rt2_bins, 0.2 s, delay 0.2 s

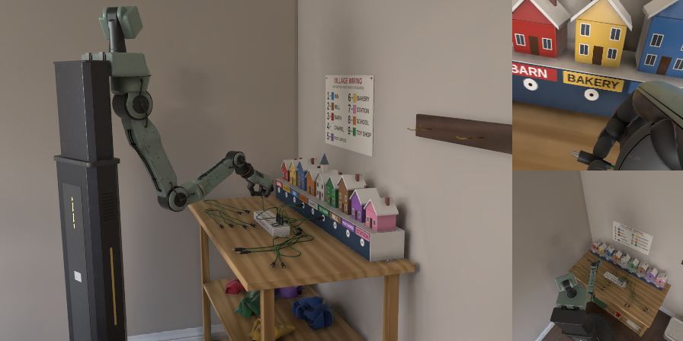R 733 -13 57, 30 37 -88, 77 -63 0, 0, tips 23 42 128, 25 66 130, 8 54 75, -13 51 67. Base. Camera -1096 -1793 613, 70 69 -17, 70 -71 -2

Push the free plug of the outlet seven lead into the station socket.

0 112 94 148 129 129 110 255 129 131 126 129 125 126 128 128 128 128 128 128 128 128 128
